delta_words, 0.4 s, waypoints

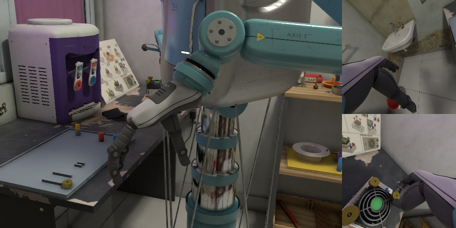R -21 321 1568, 0 100 0, 23 0 97, 15, tips 10 31 124, 23 61 125, 6 60 124. L -26 241 482, 0 100 0, 90 0 43, 96, tips 15 12 123, 21 -106 124, 4 -106 125. Base. Camera 1163, 1 31 95, 100 -2 0

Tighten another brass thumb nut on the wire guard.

R left 3 down 1 away 1 cw 3 close 14t514528489i498487495m500491496 L right 0 B500500500
